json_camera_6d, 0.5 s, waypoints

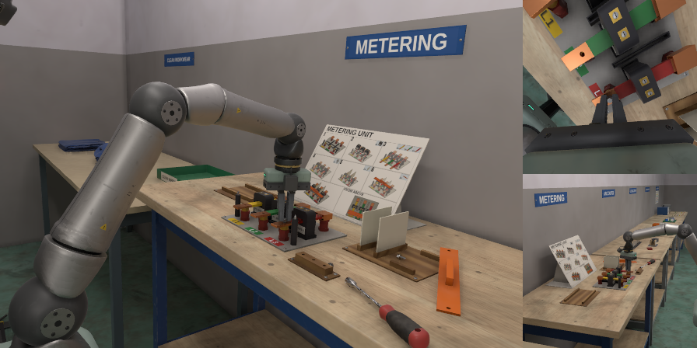R 60 107 1039, -4 98 21, 98 0 20, 9. Base. Camera 385, 4 -98 -21
{"arm": {"position": [0.060, 0.107, 1.039], "rotation": [-0.195, -0.213, 0.957, 0.980, 0.002, 0.200], "gripper": 0.009}, "base": [0.000, 0.000, 0.000]}

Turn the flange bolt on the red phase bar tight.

{"arm": {"position": [0.060, 0.107, 1.039], "rotation": [0.398, -0.172, 0.901, 0.917, 0.121, -0.381], "gripper": 0.000}, "base": [0.000, 0.000, 0.000]}
